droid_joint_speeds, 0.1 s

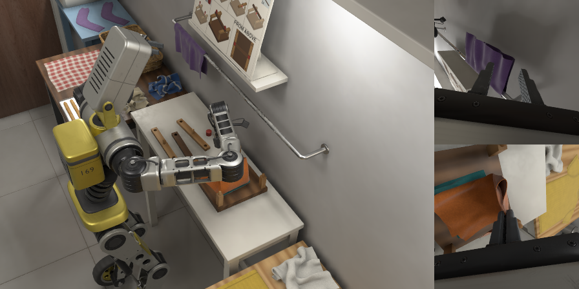R joints 93 27 -94 99 -98 115 70, 433 -180 155, -1 -50 -87, -1 -87 50, 2. L joints 12 48 38 76 118 -86 -64, 447 483 268, 70 -71 0, 71 70 0, 44. Torso joints 437. Base. Camera -246 -1232 1485, 36 61 -70, 87 -49 1

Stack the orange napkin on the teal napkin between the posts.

[-0.07, -0.36, -0.35, -0.15, -0.09, -0.19, 0.17, 1.00, -0.15, -0.10, 0.00, -0.04, 0.02, 0.01, -0.22, 0.60, 0.092, 0.000, 0.000, 0.00]
